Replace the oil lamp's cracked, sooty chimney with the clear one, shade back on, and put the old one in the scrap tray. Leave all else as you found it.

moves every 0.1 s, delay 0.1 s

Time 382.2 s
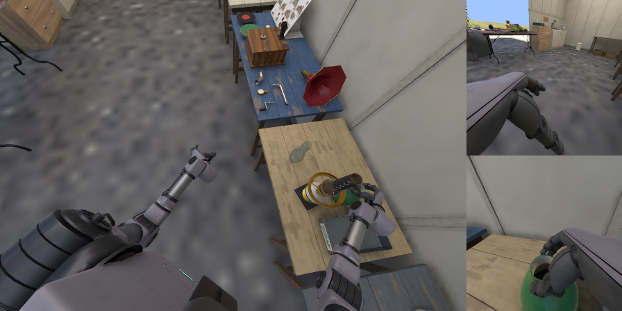C567 R658691289488575565598498520063t515506624i524583626m505585625r488542558l472539552e576637204 L461703343524577560591503459096t515512623i526395624m505394625r484394622l460398603e422650241

Rt500501500m500501500r500499505l500499505
R500496498500500501500t500498500i500504500m500503501r500499505l500499504
R500489495500500502500r500499504l500499504
R499477493500498501500r500499503
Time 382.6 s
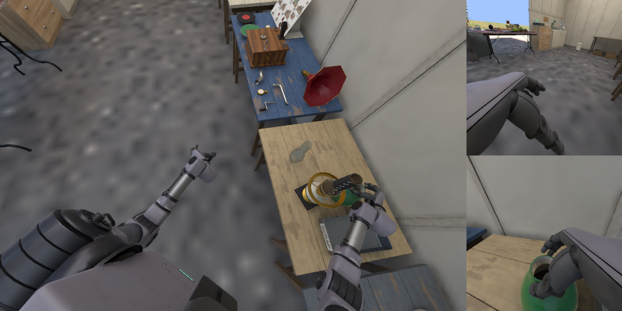C567 R658688288487575565598499520068t515505624i524588626m505588626r489541564l473538558e577637202 L461703343524577560591503459096t515512623i526395624m505394625r484394622l460398603e422650241

R497465493500497501500
R491459494500495500500
R484455495500492500500
R478457495499490501500
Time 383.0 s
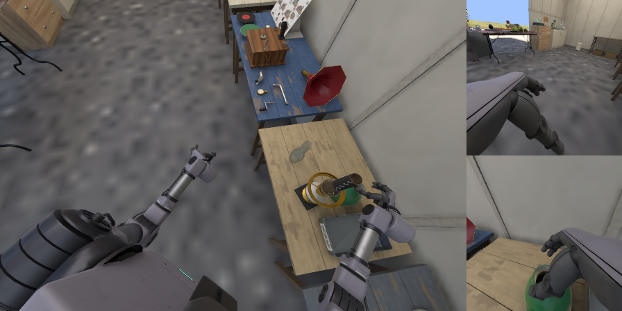C567 R654672285483575564596500527070t515504624i524589626m505589626r489540566l473538559e577639192 L461703343524577560591503459096t515512623i526395624m505394625r484394622l460398603e422650241

R474457494499489501500
R471461492500488500500
R469465489500488500500
R466467486500488501500
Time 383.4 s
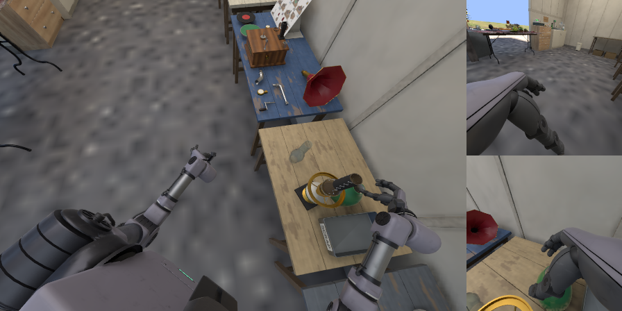C567 R641654282473576559591500542070t515504624i524589626m505589626r489540566l473538559e580639181 L461703343524577559591503459096t515512623i526395624m505394625r484394622l460398603e422650241

R465470484500489501500
R466473484500489501500
R468475484500489501500
R475480487500491501500
